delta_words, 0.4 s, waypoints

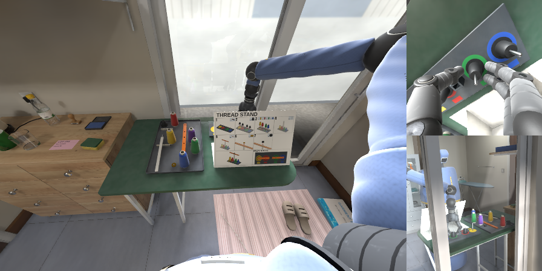R 275 584 737, 0 100 -3, 74 -2 -67, 43, tips 0 -34 177, 15 32 178, -15 32 178. Base. Camera 638, 0 68 73, 100 0 0

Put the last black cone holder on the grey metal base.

R left 20 up 60 away 2 tipaway 0 open 1t500500500i500501500m500500500 B500500500
